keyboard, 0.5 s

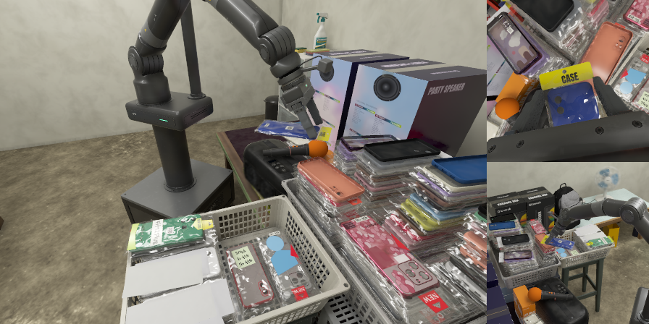R 184 261 586, 47 85 -22, -41 -1 -91, 79. Camera 715, -1 53 85, 100 3 0

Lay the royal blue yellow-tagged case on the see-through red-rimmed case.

> a77 f5 s125 k1 e21 l2 x6
